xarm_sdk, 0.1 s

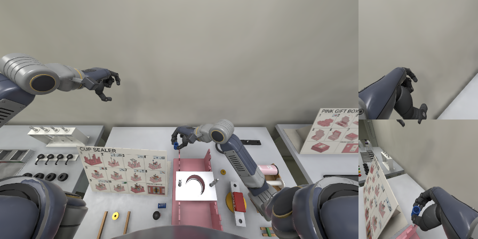R 362 13 996, -25 40 -89, 84 55 1, 15, tips 15 31 124, 24 61 125, 6 60 125, -10 43 56, -22 41 51. L 501 268 1197, 26 -7 -96, -93 25 -26, 41, tips 15 -9 117, 15 -85 118, 6 -43 74, -10 -40 66, -21 -39 59. Base. Head 0 52. Camera 108 1 1514, 61 0 -79, 0 -100 0
right.set_servo_cartesian([361.6, 13.0, 995.8, 179.2, -27.7, 123.6])
right.set_gripper_position(131)
right.move_thumb(15.0, 30.7, 124.0)
right.move_index(24.2, 60.6, 125.2)
right.move_middle(5.9, 60.5, 125.5)
right.move_ring(-10.0, 42.9, 55.7)
right.move_little(-21.9, 41.5, 51.1)
left.set_servo_cartesian([501.4, 268.4, 1196.7, -164.7, 0.1, -105.0])
left.set_gripper_position(360)
left.move_thumb(14.9, -8.6, 117.2)
left.move_index(15.3, -85.3, 118.0)
left.move_middle(6.2, -43.2, 74.0)
left.move_ring(-10.2, -39.9, 66.1)
left.move_little(-21.2, -39.4, 59.4)
base.move(0.0, 0.0, 0.0)
head.move(0.0, 52.0)

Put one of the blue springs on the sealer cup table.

right.set_servo_cartesian([330.7, 8.9, 1015.4, 179.8, -27.5, 135.2])
right.set_gripper_position(2)
right.move_thumb(17.4, 49.4, 117.6)
right.move_index(22.2, 50.0, 121.3)
right.move_middle(5.4, 51.5, 121.3)
right.move_ring(-10.2, 43.2, 55.5)
right.move_little(-21.1, 40.7, 51.8)
left.set_servo_cartesian([501.3, 268.5, 1196.8, -164.7, 0.1, -105.0])
left.set_gripper_position(363)
left.move_thumb(15.0, -8.1, 116.9)
left.move_index(15.3, -85.5, 118.1)
left.move_middle(6.3, -43.4, 73.7)
left.move_ring(-10.3, -40.0, 65.6)
left.move_little(-21.3, -38.7, 58.7)
base.move(-0.1, 0.0, 0.0)
head.move(-0.2, 51.9)
